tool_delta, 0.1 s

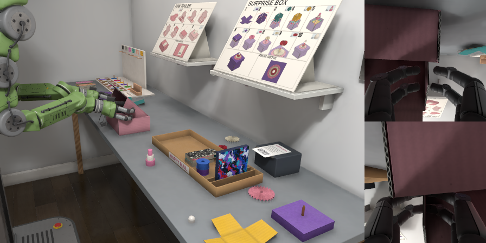R -220 436 1381, 88 29 38, -37 -9 92, 0, tips 19 -8 130, 18 6 130, -18 6 131, -18 -8 130. L -342 429 1544, 84 31 45, -48 3 88, 23, tips 19 22 131, 18 -17 130, -18 -17 131, -18 18 131. Base. Camera 533, 0 33 95, 100 -1 0

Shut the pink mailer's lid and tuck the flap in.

R501499500500500500500t500513490i500478482m500477481r500525481 L503522477502510504498t500496499i500499500m500499500r500500500 B500500500
